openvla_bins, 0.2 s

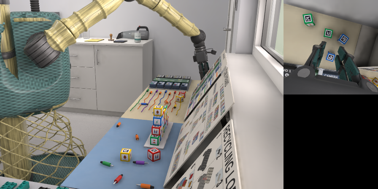R 376 -111 1664, 23 95 21, -32 28 -91, 39. Base. Camera 1168, 0 -96 -29

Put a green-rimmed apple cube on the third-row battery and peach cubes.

154 132 135 127 117 123 89 128 128 128
